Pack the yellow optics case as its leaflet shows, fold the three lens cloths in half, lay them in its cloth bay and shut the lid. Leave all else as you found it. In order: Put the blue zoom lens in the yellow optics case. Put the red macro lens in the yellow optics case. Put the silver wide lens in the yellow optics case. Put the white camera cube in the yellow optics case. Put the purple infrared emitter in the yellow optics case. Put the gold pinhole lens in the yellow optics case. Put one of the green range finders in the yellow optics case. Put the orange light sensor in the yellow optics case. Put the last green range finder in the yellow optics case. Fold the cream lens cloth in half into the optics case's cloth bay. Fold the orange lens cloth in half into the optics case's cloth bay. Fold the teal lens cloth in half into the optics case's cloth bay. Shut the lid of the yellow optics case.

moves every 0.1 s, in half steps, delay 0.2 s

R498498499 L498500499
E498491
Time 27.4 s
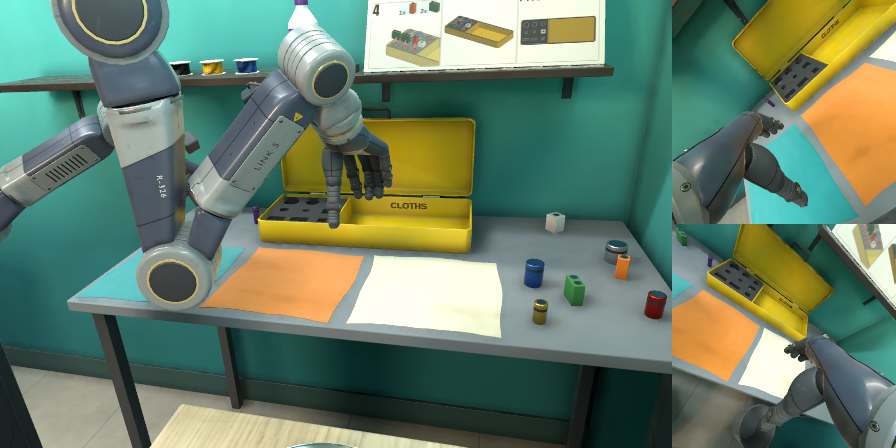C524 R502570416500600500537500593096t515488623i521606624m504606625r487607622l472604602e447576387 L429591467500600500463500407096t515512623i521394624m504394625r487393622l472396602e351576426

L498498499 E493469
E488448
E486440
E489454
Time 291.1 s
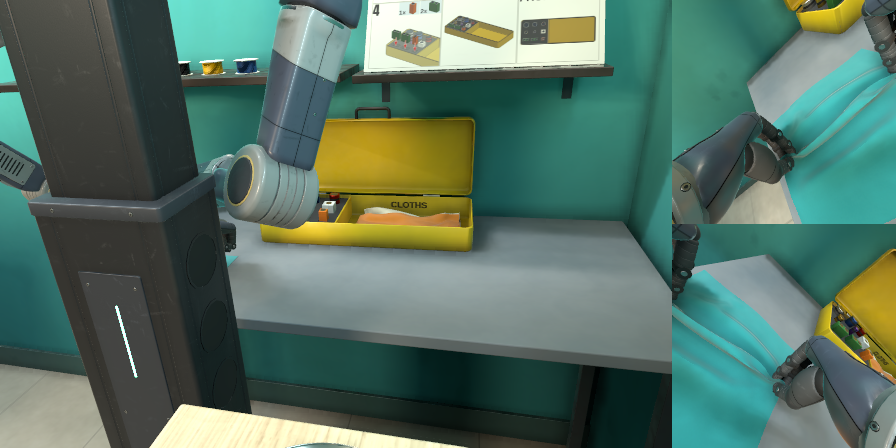C524 R430621473500600501515499599000t515533624i524546624m505545625r490541558l479541552e479553390 L380622486501600501465501406000t515464624i524451625m506450625r490457556l478458551e343519409

R502476499501502502500r499501499 L501476502
R501476502r499501499 L503476501
R503476501501500502500r500501499 L503476501501498497500
R503476501501500502500e510504501 L503476501
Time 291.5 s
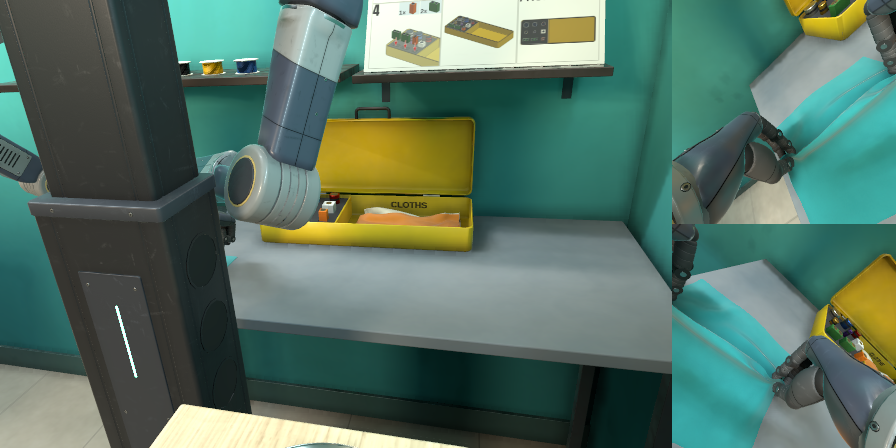C524 R430617473499600501515499599000t515534624i524546624m503544624r490542557l478542551e480553389 L380617486501600501465501406000t515464624i524452625m506450625r490457556l478458551e341516410

R502476499e512506505 L503476501
R502476499501500502500 L500476500e501490490
R501478502 L503478501499500498500e506496483
R503482501 L503482501e506498483
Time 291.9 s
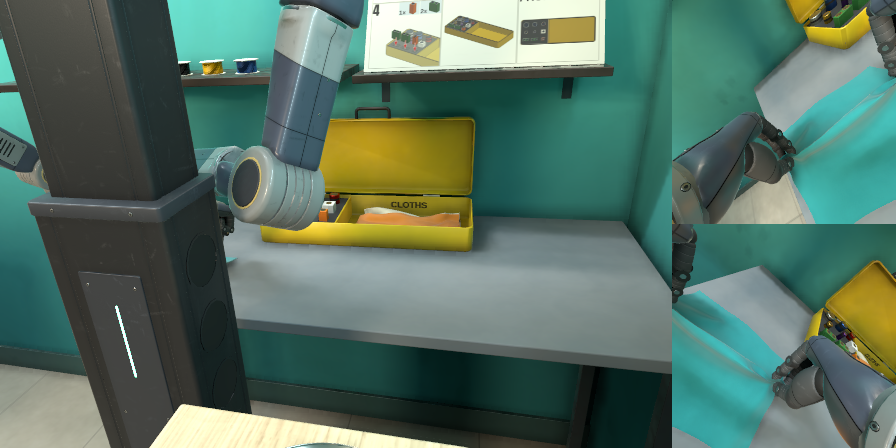C524 R430612474498600502516498599000t515534624i524546624m503544624r490543556l478542551e481553389 L380612486503600501466502406000t515464624i524452625m506450625r490457556l478458551e340512409

R502486499501502502500 L502486499e505498488
R502490499 L500490500e503498494
R503494501 L503492501
hold
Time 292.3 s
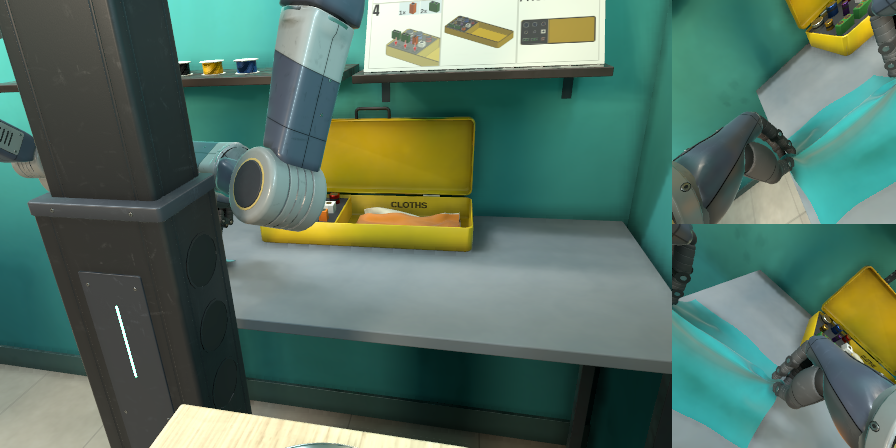C524 R430608474497600503516498599000t515534624i524546624m503544624r490543556l478542551e481553388 L380608486504600500466502406000t515464624i524452625m506450625r490457556l478458551e341512405

L502500499
hold
hold
hold
R502492499 L502492499
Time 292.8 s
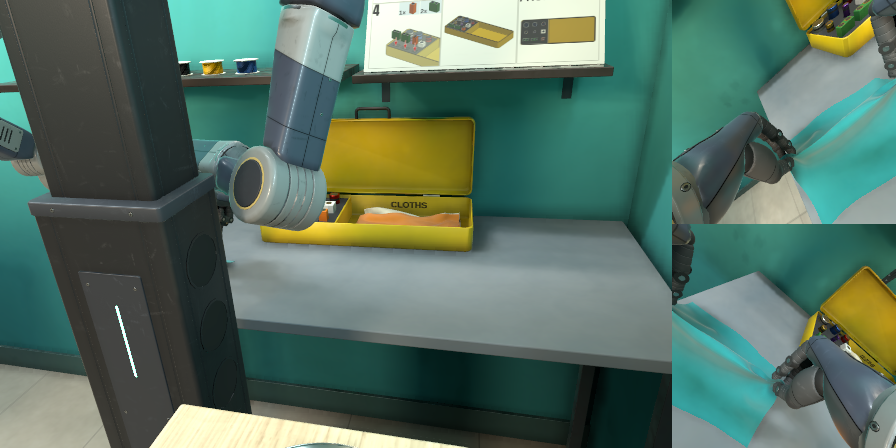C524 R430607474497600503516498599000t515534624i524546624m503544624r490543556l478542551e481553388 L380607487504600500466502406000t515464624i524452625m506450625r490457556l478458551e342512405

R503484501 L503482501e507500487
R504474503 L505472502502498499500e515502478
R506462503 L506462503e519502476
R509454504501500502500e504502503 L507454505e519502473
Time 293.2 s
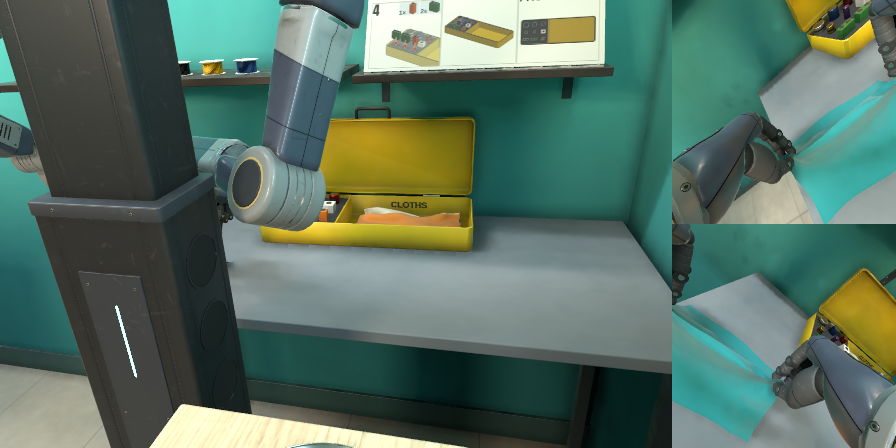C524 R430605474497600503516498599000t515534624i524546624m503544624r490543556l478542551e481553388 L380605487504600501466502406000t515464624i524452625m506450625r490457556l478458551e342512403

R513452502e506504503 L514450504499498498500e521504472
R520456503 L520454503e529514470
R528462500 L526462501502498499500e538524470
R538474499 L538474499e550540470
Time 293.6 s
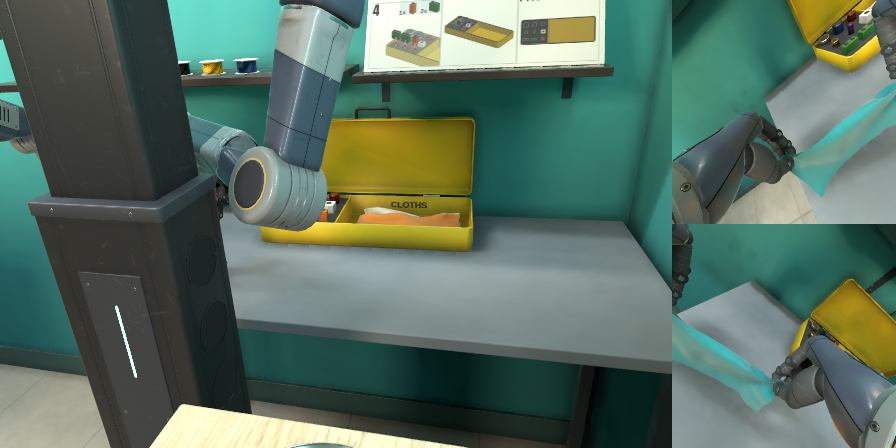C524 R432595475496600503516497599000t515534624i524546624m503544624r490543556l478542551e482553388 L382595488505600501468502405000t515464624i524452625m506450625r490457556l478458551e347512397

R546484497503502501500 L548484496e561550473
R553492493 L554490495499500498500e572554473
R558496493 L556494494499498498500e569546480
R559496495 L558496493e552534487
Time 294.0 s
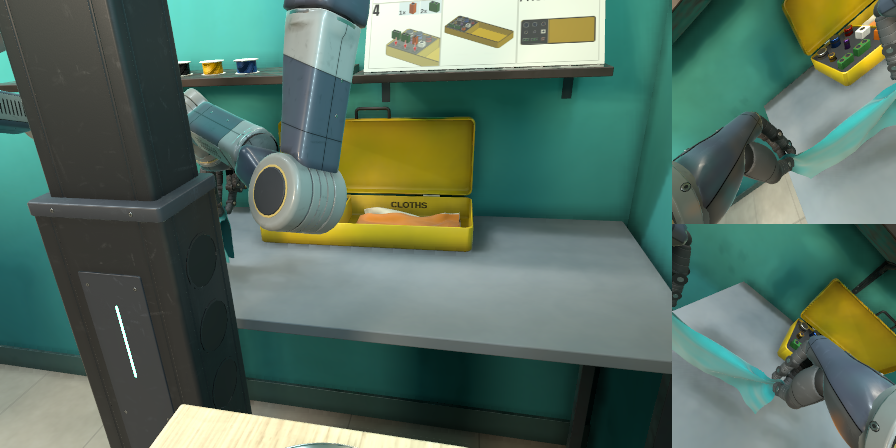C524 R441589475496600504517496598000t515534624i524546624m503544624r490543556l478542551e487555387 L391590487505600502468503405000t515464624i524452625m506450625r490457556l478458551e358521390

R558498493 L558498493e543528492
R558500493 L558498493502500499500e542522493
R560498492 L560498492e539518492
R560498492 L561496494501498497500e538516495
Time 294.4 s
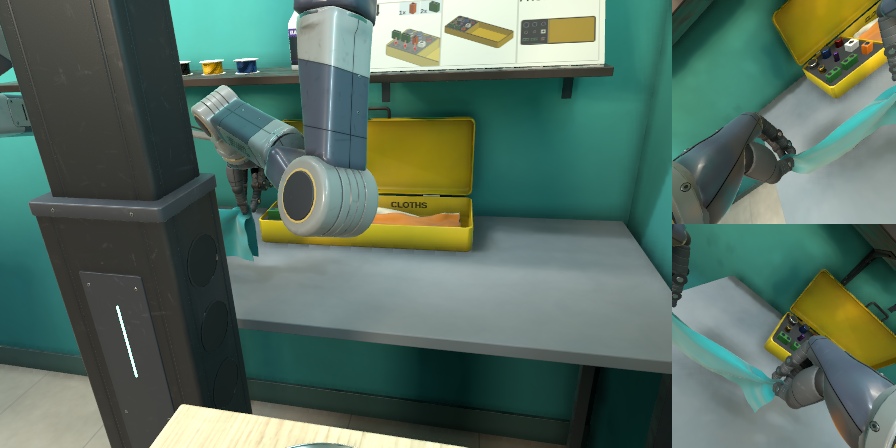C524 R454589473495600504517496598000t515534624i524546624m503544624r490543556l478542551e496555383 L404589486506600502469503405000t515464624i524452625m506450625r490457556l478458551e371529386

R561498494502502499500 L561498494e537516497
R559498495 L560498492
R558498493 L558498493
R558498493 L558498493
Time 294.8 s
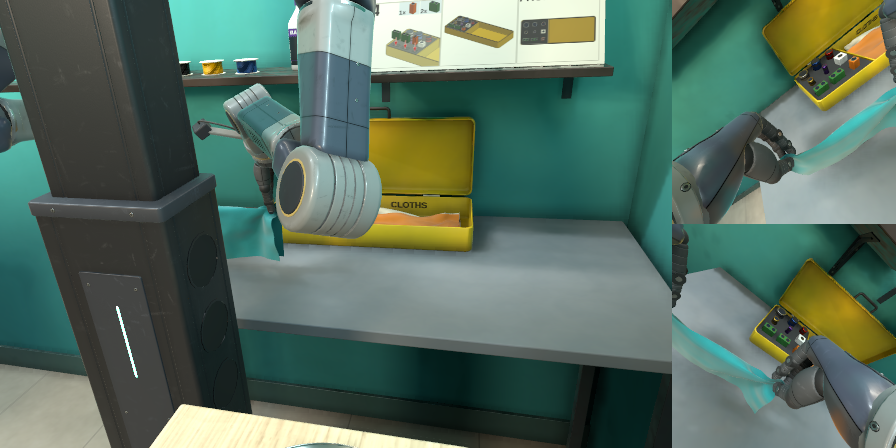C524 R467589472496600505518496598000t515534624i524546624m503544624r490543556l478542551e497550373 L417589484507600503470504405000t515464624i524452625m506450625r490457556l478458551e380533385

R558498493 L558498493500498500500
R558498493503502501500 L558498493
R558498493 L560498492501498497500
R560500492 L560498492
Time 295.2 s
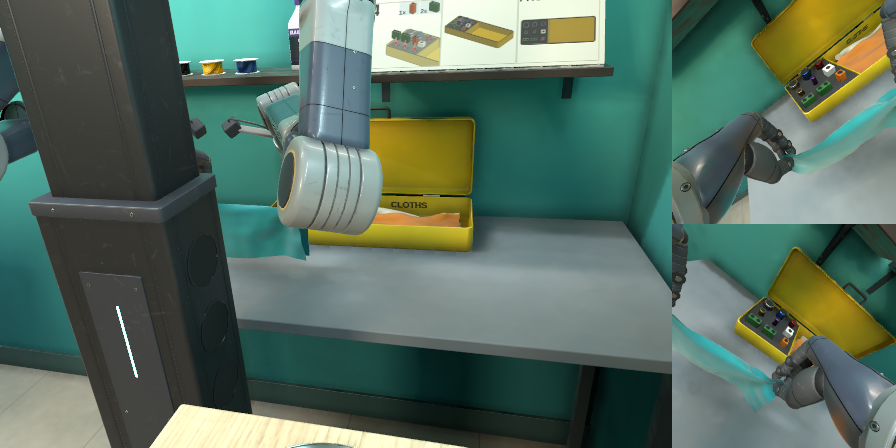C524 R480588471496600505518496598000t515534624i524546624m503544624r490543556l478542551e497546367 L430588483506600503471504404000t515464624i524452625m506450625r490457556l478458551e388536385

R558500493 L557498491
R558498493 L557500491
R558500493 L558500493502498499500
R557500491 L558500493
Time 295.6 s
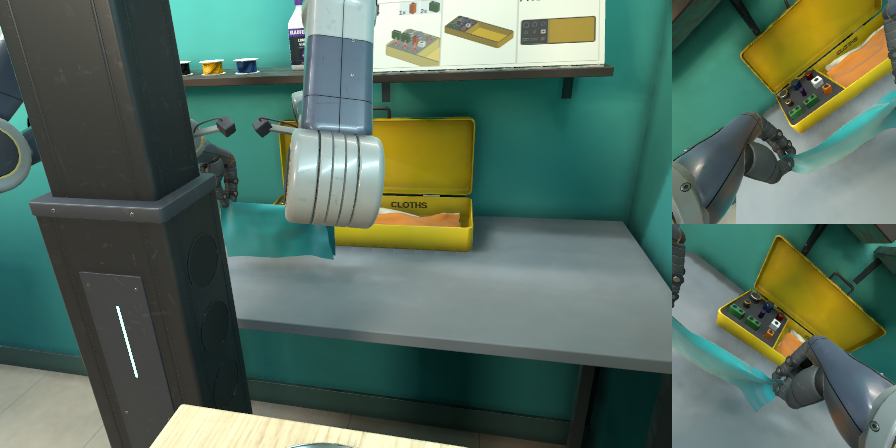C524 R493588469495600506519495598000t515534624i524546624m503544624r490543556l478542551e499542362 L443588481507600503472505404000t515464624i524452625m506450625r490457556l478458551e395538385

R557500491502502499500 L557500491
R558500493 L557500491
R557500491 L557500491502498499500
R557500491 L557500491
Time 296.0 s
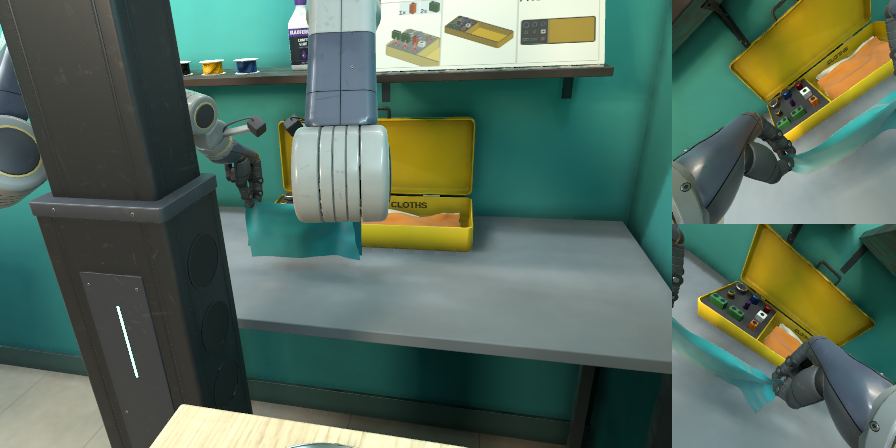C524 R506588467495600507519494598000t515534624i524546624m503544624r490543556l478542551e501541360 L456588479507600504473506404000t515464624i524452625m506450625r490457556l478458551e401540386

R557500491502500499500 L557500491e519516517
R558500493 L557498491e503530535
R558500493 L557498491501498497500e501532543
R555498492500502500500 L557500491e509530541
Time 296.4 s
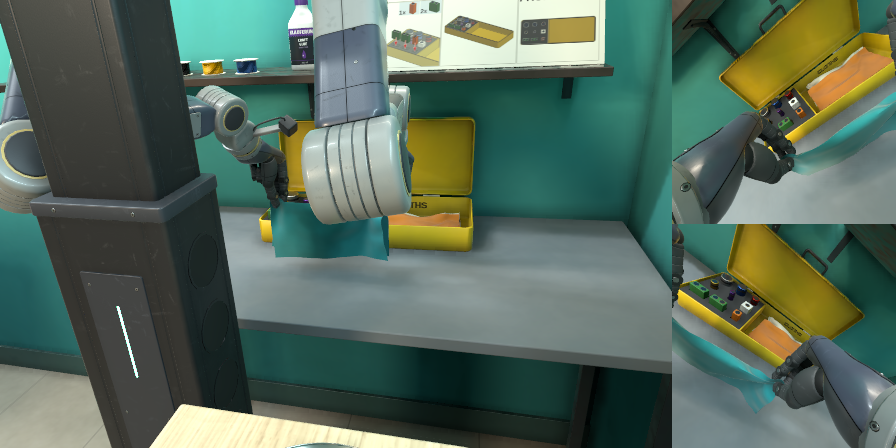C524 R519588465495600508519493598000t515534624i524546624m503544624r490543556l478542551e505540359 L469588477507600505474507404000t515464624i524452625m506450625r490457556l478458551e407542389

R555500492 L557500491e514530545
R555500492502502499500 L556500494502500499500e512532555
R554500495 L554500495e522524547
R551500501 L551500501500498500500e533514534
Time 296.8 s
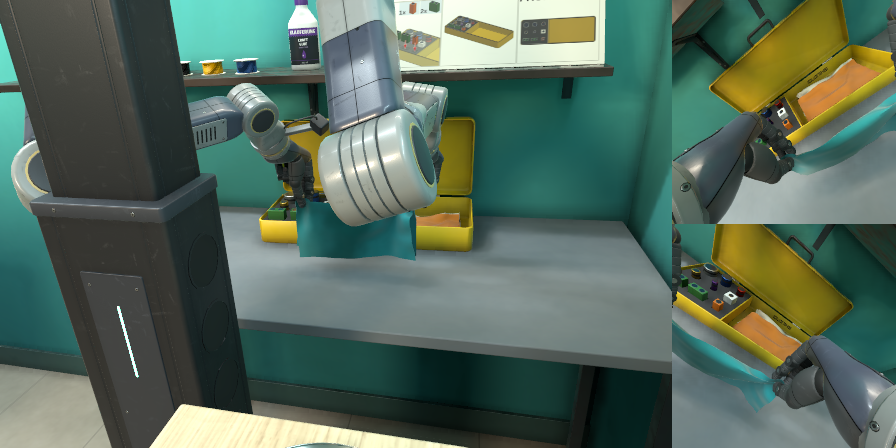C524 R532588464495600508520493598000t515534624i524546624m503544624r490543556l478542551e509540359 L482588475508600506475507403000t515464624i524452625m506450625r490457556l478458551e408549399

R549498509502500499500 L548500508502498499500e537508530
R546498520502502499500 L545500519e538506527
R539500529502502499500 L540498530501498497500e540504526
R533500539503502498500 L533498539503498496500e541500525
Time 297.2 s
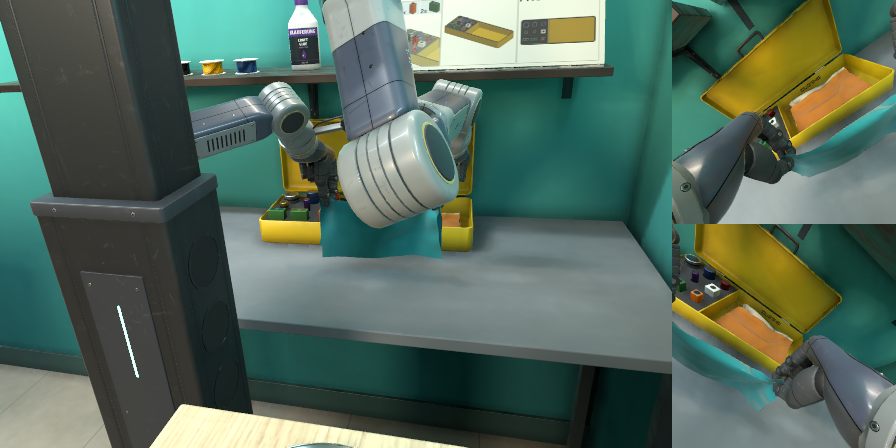C524 R544588465496599509521492597000t515534624i524546624m503544624r490543556l478542551e514541361 L494588476507599507476508403000t515464624i524452625m506450625r490457556l478458551e415553407

R528500546 L527500544e543494515
R523500549502502499500 L523502549e549486505
R518502552e518526552 L519502551503500498500e549484505
R516502553e519522551 L514502554e544486512
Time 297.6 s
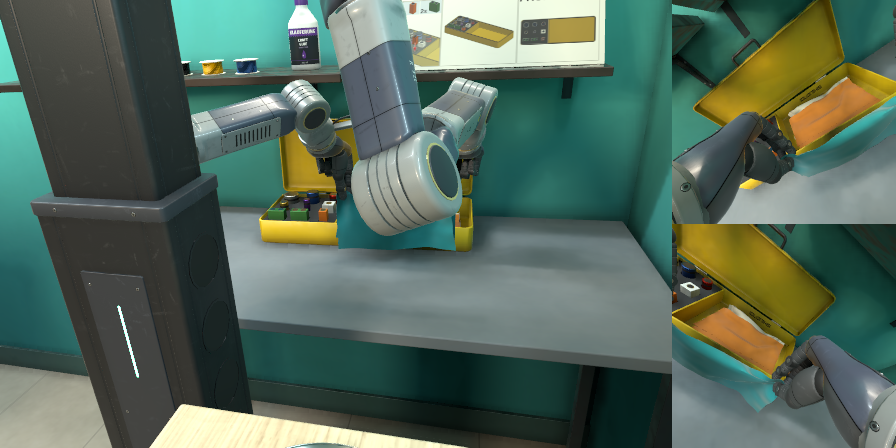C524 R551588474496599511522490597000t515534624i524546624m503544624r490543556l478542551e517548371 L501588486508599508477510403000t515464624i524452625m506450625r490457556l478458551e425553412

R513502552503500498500 L511502553e539490520
R509502548 L509502548
R506500540 L506500540503500498500
R504500528 L504500528
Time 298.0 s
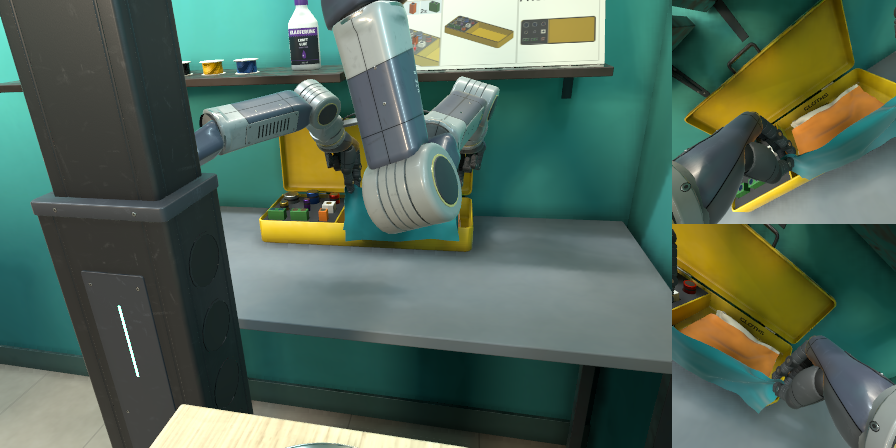C524 R555589486496599512522489597000t515534624i524546624m503544624r490543556l478542551e520554384 L505589498509599509477511403000t514465624i524452625m506450625r490457556l478458551e435549414

R502500515 L502500515
R501498506
L498498501
hold
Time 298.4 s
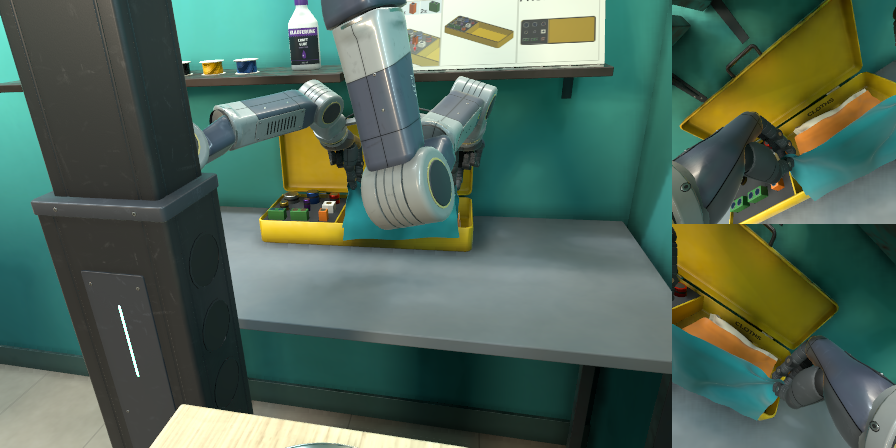C524 R556590491496599512522489597000t515534624i524546624m503544624r490543556l478542551e520556391 L506590503509599510477512403000t514465624i524452625m506450625r490457556l478458551e439548417

hold
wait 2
R495498498 L496500497
R493498499 L495500496
hold
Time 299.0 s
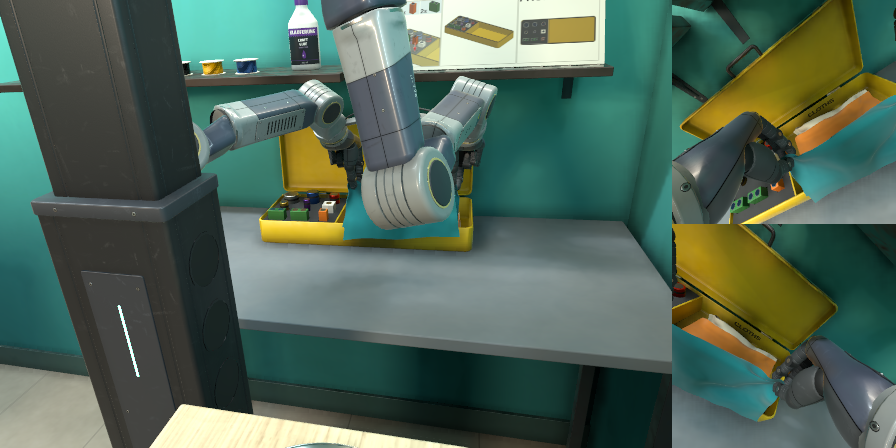C524 R556590492497599513522488597000t515534624i524546624m503544624r490543556l478542551e520556392 L506590504509599510477512403000t514465624i524452625m506450625r490457556l478458551e439548417

hold
L497498499
hold
L498498501
R498500501502500499500 L499500503502498499500
R498502505504500500500 L499502507
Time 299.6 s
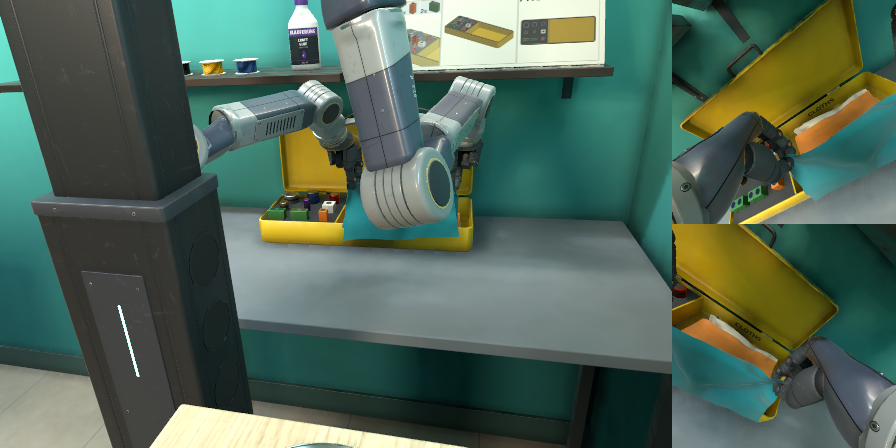C524 R556590492496599513522488597000t515534624i524546624m503544624r490543556l478542551e520557392 L506590503509599510477512403000t514465624i524452625m506450625r490457556l478458551e439548417

R501504511504500500500 L500504512504500500500
R503506514506500499500 L502506515506500499500
R502508520508500498500 L504508519508500498500
R503508521508502498500 L503508521508500498500
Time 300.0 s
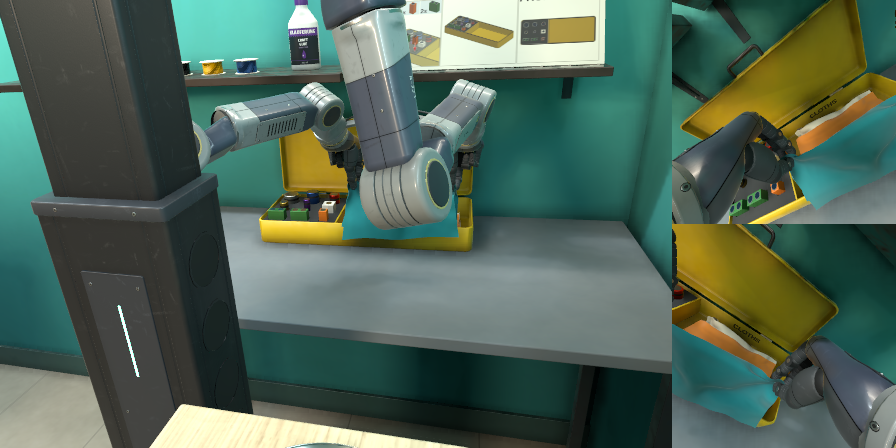C524 R557590494497599515522486597000t515534624i524546624m503544624r490543556l478542551e520557392 L506591506509599513478515404000t514465624i524452625m506450625r490457556l478458551e439548418

R505508520508502498500 L503508521508500498500
R505510520508500498500 L503510521508500498500
R503510521508500498500 L502510520508500498500
R502512520508500498500 L504512519508500498500
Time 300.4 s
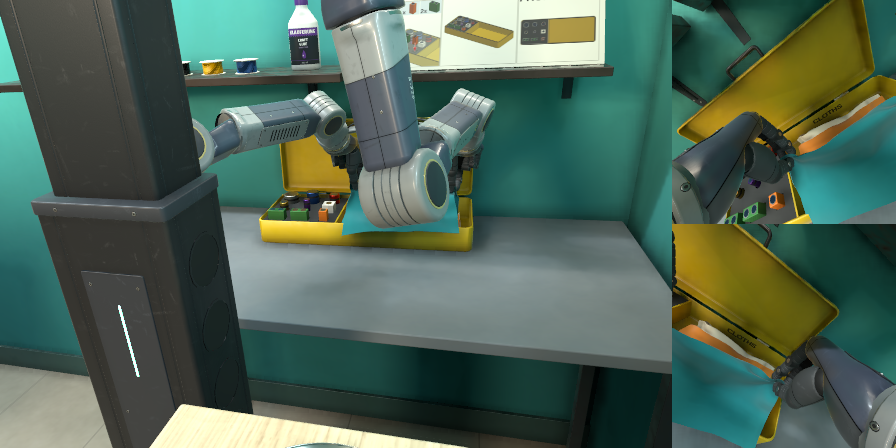C524 R558593499498598521522480595000t515534624i524546624m503544624r490543556l478542551e520557394 L508593511511598518478520404000t514465624i524452625m506450625r490457556l478458551e440548420

R503514517508500498500 L504514519506500499500
R503516517 L503516517505500497500
R503516517503500498500 L501516518505500497500
R503516517506500499500 L501518518504500500500
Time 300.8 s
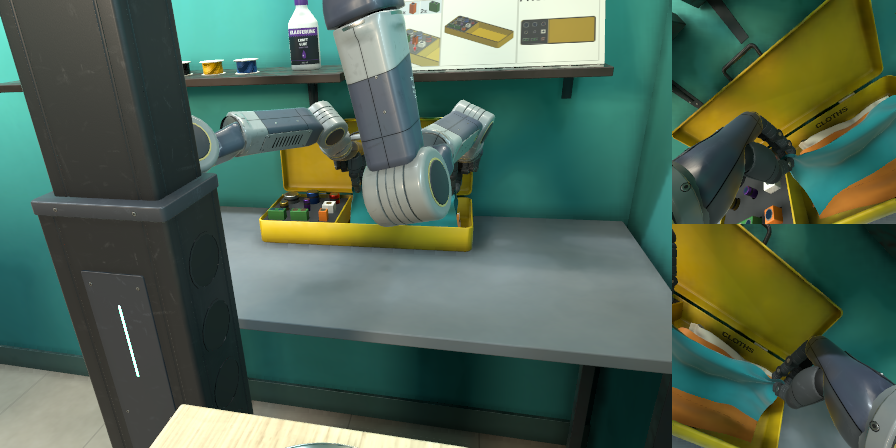C524 R559596504499596526522475594000t515534624i524546624m503544624r490543556l478542551e521557396 L509596516511597523479525406000t514465624i524452625m506450625r490457556l478458551e441549423

R503516517506502499500 L503516517504500500500
R503516517505500497500 L503516517505500497500
R502518515 L500518516505500497500
R502518515504500500500 L500520516504500500500
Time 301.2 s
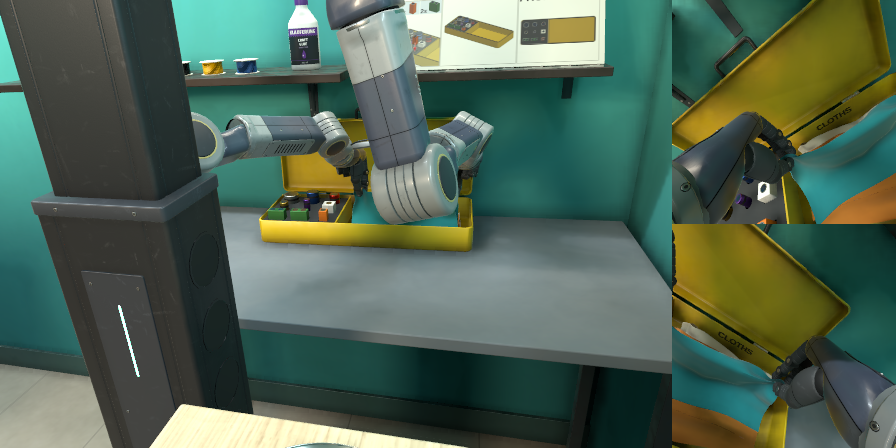C524 R560600508500596530522471593000t515534624i524546624m503544624r490543556l478542551e523557398 L510600520512596526479529407000t514465624i524452625m506450625r490457556l478458551e442549426

R500518516506500499500 L502518515504500500500
R501520513 L502518512503500498500
R502520512503502498500 L501520513503500498500e508496514
R502520512504500500500 L501522513503500498500e511496515
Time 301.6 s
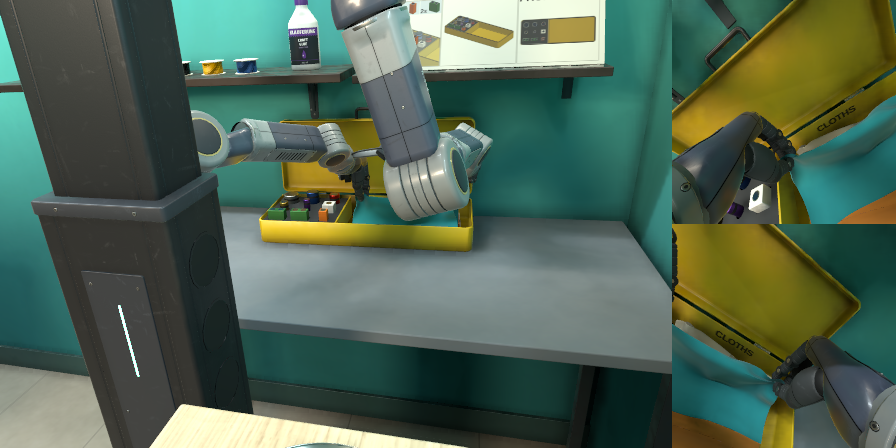C524 R561605512501595532521468592000t515534624i524546624m503544624r490543556l478542551e527556399 L510605524513595530479532408000t514465624i524452625m506450625r490457556l478458551e443549429

R500520512504500500500 L500522512503500498500e507496517
R500520512503500498500 L500522512504500500500e508496518
R500520512503500498500 L500520512504500500500e514492517
R501520511503500498500 L497516515506498499500e525484511
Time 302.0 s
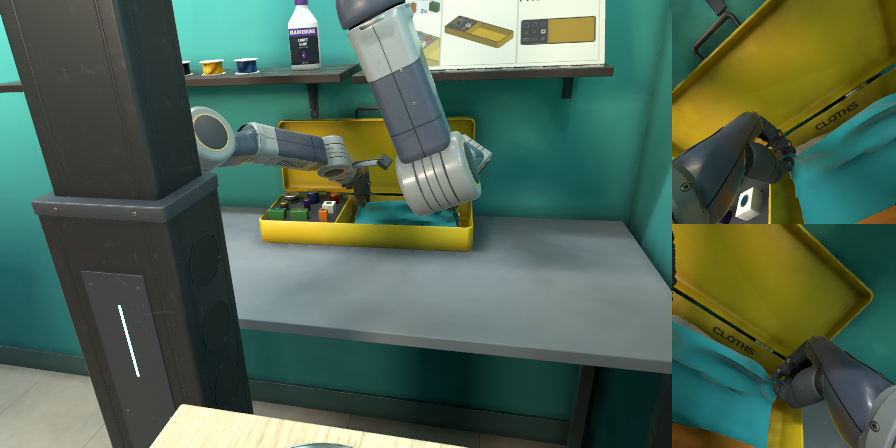C524 R562610515501594535522466591000t515534624i524546624m503544624r490543556l478542551e531555401 L511610527514594532479534408000t514465624i524452625m506450625r490457556l478458551e445548433

R500516509504500500500 L497514515e542468506
R499512507 L500514504502502499500e549460502
R500508504502500499500 L503508496e539464501
R498504501e500502504 L500502496e526476501
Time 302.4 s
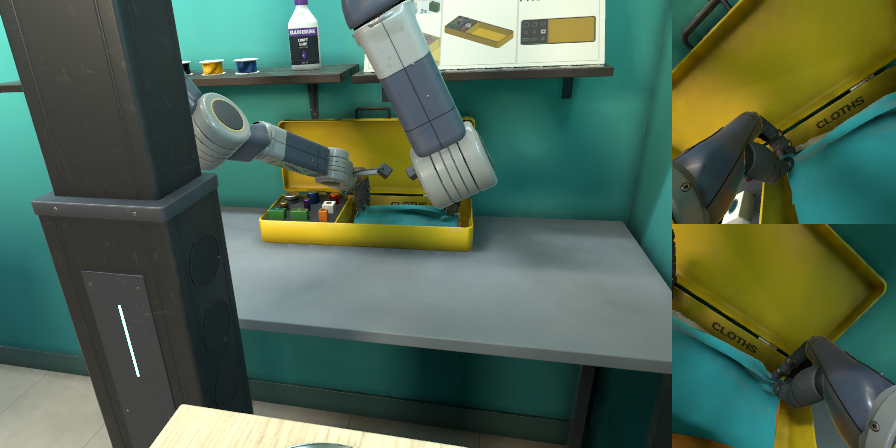C524 R562614518501593537521463591000t515534624i524546624m503544624r490543556l478542551e537553403 L511614530514593535480537409000t514465624i524452625m506450625r490457556l478458551e450544435

R497500499e495504503 Le514488501
Re498502501 L497498499
L499498498500500500500
L497498499
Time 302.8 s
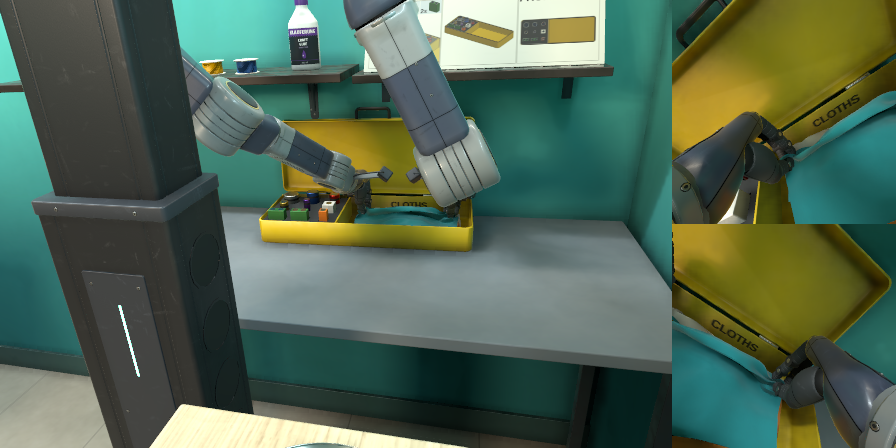C524 R562615518502593538521463590000t515534624i524546624m503544624r490543556l478542551e538553404 L512615530514593535479537409000t514465624i524452625m506450625r490457556l478458551e457539435

hold
hold
Li497509497
Rt501513496i498497499m502498498r500500502l500499501 Lt502488496i498505498m500504497r500501502l500501501
Rt500506499i499506501m503508500r500499504l501497503 Lt501496499i499495500m500496500r500504504l501502505
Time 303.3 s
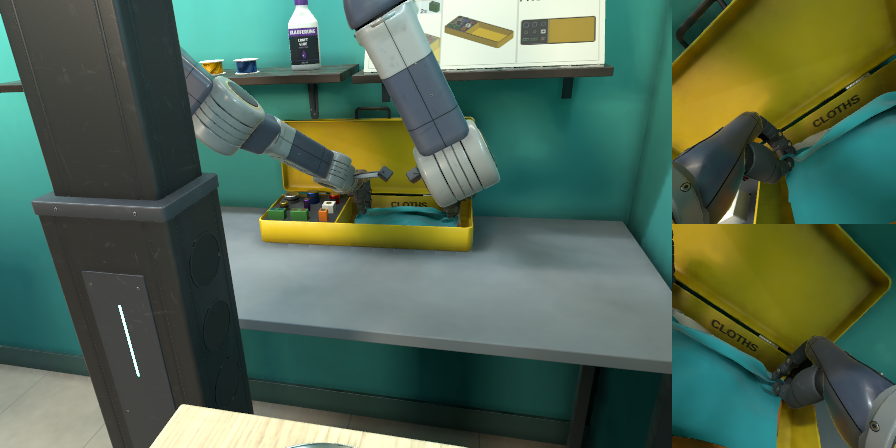C524 R562615518502593538521463590000t515534624i524546624m503544624r490543556l478542551e538553404 L512615530514593535479537409000t514465624i524452625m506450625r490457556l478458551e457538435

Rt500499500i499508500m502514501r500498508l501498507 Lt501502500i500488501m500490500r500502508l500501505
Ri501514501m502515501r500499505l500499504 Lt500504501i500486501m500490501r500501505l501502506
Rt499496501i500512499l500500503 Lt500505501i500491500r500500503
Rm501504500r500500502l500500502 Li499497500r500500502l501501503
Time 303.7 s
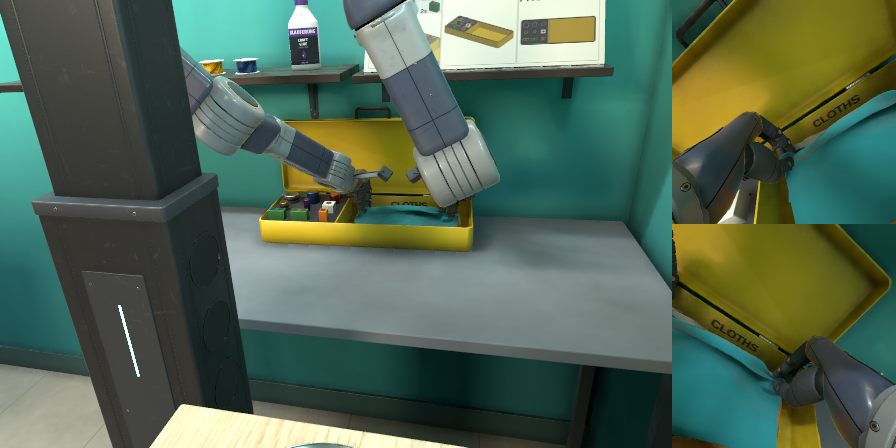C524 R562615518502593538521463590001t515536624i523551626m505552625r490541560l479539555e538553404 L512615530514593535479537409002t515464624i524447625m506445624r490460561l478460555e457538435

Rt500499500i500502500 Lr500500502
Rr500500502l500500502 Lt500499500i500501500r500500502
Rr500500502 Lt500499500
hold
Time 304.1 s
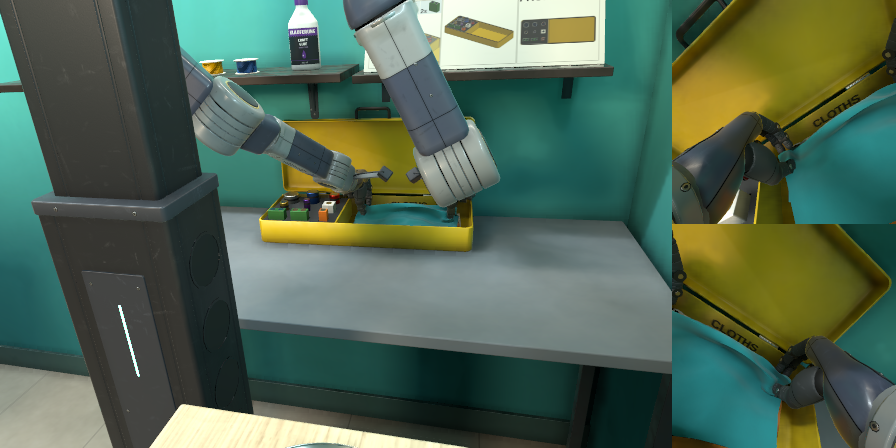C524 R562615518502593538521463590015t515532624i524562625m507562625r490541565l478539558e538553404 L512615530514593535479537409015t515468624i523438626m507439625r490460565l479461559e457538435

hold
R498494497l501500500 L499494498
R498488497 L498490497t500501500
R495482496 L499484494e500498488
R494476494t500499500 L498476492i500499500m500499500e502496483
R495470491 L497472490e506490478
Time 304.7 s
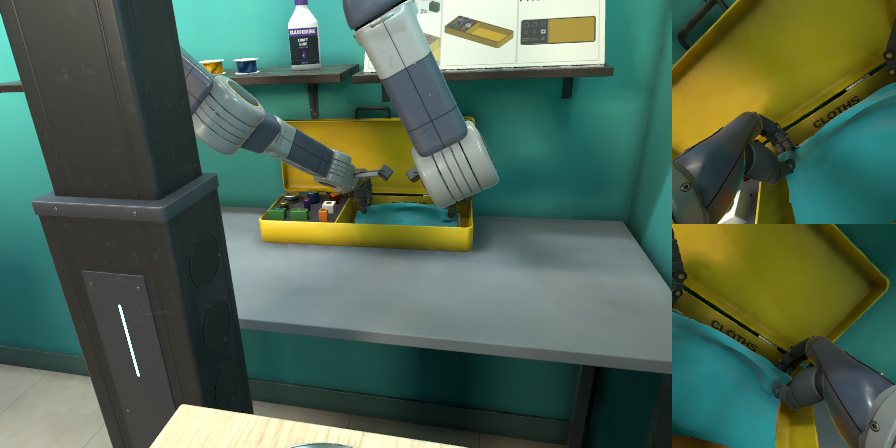C524 R562614518502593538521463590015t515532624i524562625m507562625r490541566l479539560e537553404 L512614530514593535479537409014t515467624i524439625m507439625r490460566l479461560e457538434

R496466489t500499500i500501500m500501500 L498468488t500501500i500498500m500498500e507488476
R496468484t500499500 L497470483e507486471
R494472478t500498500i500502500m500502500 L495472480502502499500t500502500i500498500m500498500e508484470
R491474475502500499500 L492476477e505484468
